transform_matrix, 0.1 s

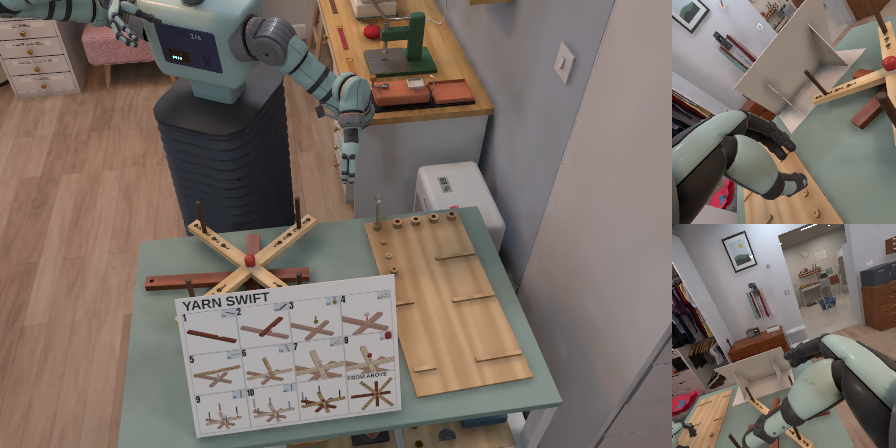R 341 72 499, -2 91 -42, 100 4 4, 81, tips 13 -10 103, 18 89 104, 3 90 105. L 331 559 206, 16 6 -98, -90 -39 -17, 26, tips 12 -20 104, 20 -58 106, 5 -59 105. Base. Camera 1385 941 1185, -65 -26 -72, -36 93 -1
right matrix: -0.052 0.999 -0.016 0.341 0.415 0.036 0.909 0.072 0.908 0.040 -0.417 0.499; gripper: 0.081; thumb: 0.013 -0.010 0.103; index: 0.018 0.089 0.104; middle: 0.003 0.090 0.105
left matrix: 0.398 -0.903 0.164 0.331 -0.917 -0.393 0.060 0.559 0.011 -0.174 -0.985 0.206; gripper: 0.026; thumb: 0.012 -0.020 0.104; index: 0.020 -0.058 0.106; middle: 0.005 -0.059 0.105
base: 0.000 0.000 0.000

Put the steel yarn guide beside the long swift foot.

right matrix: -0.051 0.999 -0.016 0.342 0.416 0.036 0.909 0.072 0.908 0.040 -0.417 0.499
left matrix: 0.468 -0.869 0.162 0.306 -0.884 -0.461 0.083 0.602 0.003 -0.182 -0.983 0.187; thumb: 0.013 -0.021 0.105
